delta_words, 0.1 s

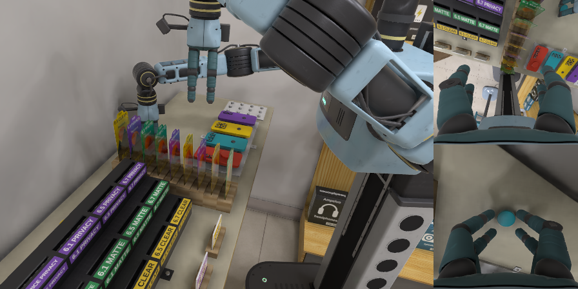R -190 535 868, 1 100 0, -24 0 97, 33, tips 19 -25 131, 19 25 131, -19 25 131, -19 -25 131. L -16 231 607, 0 100 0, -1 0 100, 112, tips 19 66 131, 19 -66 131, -19 -66 131, -19 66 131. Base. Camera 568, 4 53 85, 100 -7 0

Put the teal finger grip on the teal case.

R left 1 down 6 away 1 tipleft 1t500500500i500500500m500500500r500500501 L right 0 B500500500
